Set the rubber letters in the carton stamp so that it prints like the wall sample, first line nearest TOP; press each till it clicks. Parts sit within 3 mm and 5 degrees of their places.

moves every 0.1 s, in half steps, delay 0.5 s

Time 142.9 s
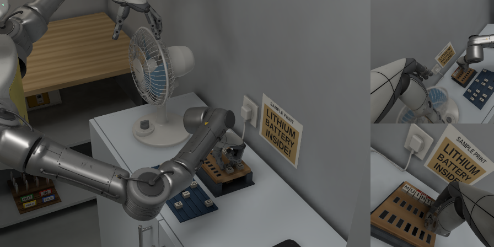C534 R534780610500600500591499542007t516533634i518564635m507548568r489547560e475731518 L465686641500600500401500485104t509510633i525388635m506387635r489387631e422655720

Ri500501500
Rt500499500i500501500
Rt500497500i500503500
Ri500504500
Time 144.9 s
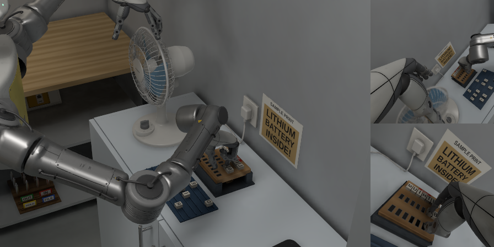C534 R529777608501600501591499541015t515529635i517572635m507548575r489545568e475730514 L465686641500600500401500485104t509510633i525388635m506387635r489387631e422655720

Ri500502501m500499501
R494518496m500500501
R484502491e497508499
R470488488498498505500i500502502
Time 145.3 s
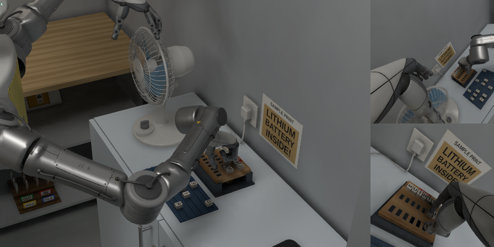C534 R529777608502600502591497542014t515529635i516571635m507548578r489543571e475730515 L465686641500600500401500485104t509510633i525388635m506387635r489387631e422655720

R444486481
R419490473498498501500i500498500
R411508469498496501500m500500501
R414524470i500499499e477524462
R424536473499498503500e475532469
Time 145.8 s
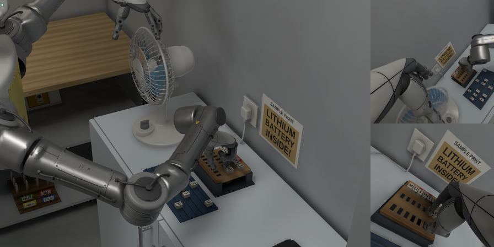C534 R527777607501600501591498542016t515529635i516575636m507547579r489543571e475731514 L465686642500600500401500485104t509510633i525388635m506387635r489387631e422656720

R434544478499498503500
R454542485
R474532493
R488518496500498500500
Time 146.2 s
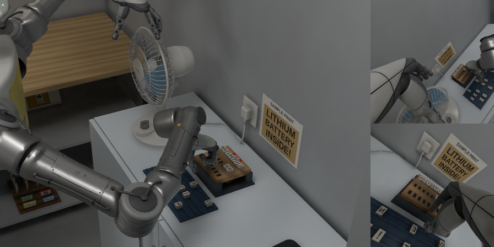C534 R511777602501600501590498544014t515529635i516572636m507547580r489543571e472731505 L465685641500600500401500485104t509510633i525388635m506387635r489387631e422655720

hold
hold
hold
R500508500
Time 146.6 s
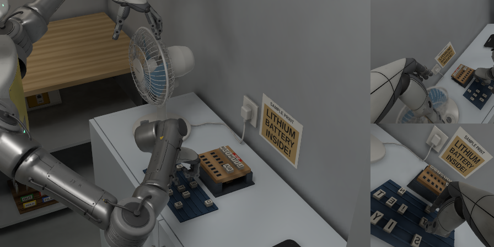C534 R499786598501600500590499544014t515529635i516572636m507547580r489543571e467738499 L465686641500600500401500485104t509510633i525388635m506387635r489387631e422656720

R497518499499500503500
R497520499
R499514498
hold
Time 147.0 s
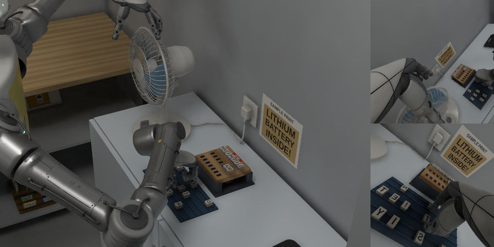C534 R499787598501600500589499545014t515529635i516572636m507547580r489543571e466739498 L465686641500600500401500485104t509510633i525388635m506387635r489387631e422656720

hold
hold
Rt501505500i500497500
Rt501506500i500495500
